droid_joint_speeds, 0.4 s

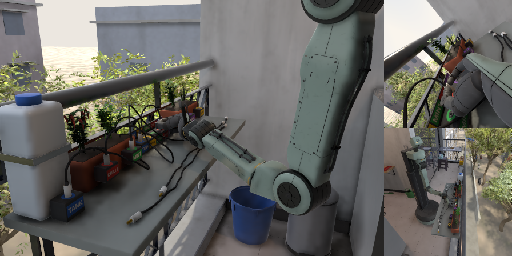R joints 6 0 104 -28 -25 111, 711 -75 65, 92 33 -19, 34 -94 0, 0, tips 23 43 128, 24 69 131, 8 54 76, -13 52 67. Torso joints 536. Base. Camera -155 613 371, 68 -68 -28, -70 -71 0

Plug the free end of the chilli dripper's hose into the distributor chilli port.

[0.01, 0.02, -0.03, 0.01, 0.00, -0.01, 1.00, 0.000, 0.000, 0.000, 0.000, 0.000, 0.000, 0.000, 0.000, 0.000, 0.000, 0.000, 0.000, 0.000, 0.000, 0.000, 0.000]
